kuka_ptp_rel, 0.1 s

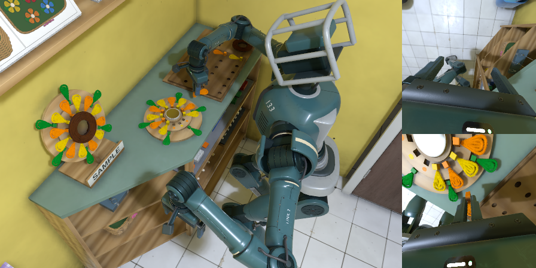R joints 89 42 -79 112 -87 100 32, 415 -152 878, 0 1 -100, 62 -79 0, 10. L joints 147 95 -122 116 -82 114 -90, 309 445 935, 0 -1 -100, 91 -40 0, 110. Torso joints 259. Base. Camera 192 827 1840, 12 -61 -78, -97 -23 3

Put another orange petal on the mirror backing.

R: PTP_REL {A1 0.22, A2 -4.03, A3 -0.39, A4 -2.42, A5 -0.32, A6 -0.19, A7 11.34}
R: GRIP(0.0)
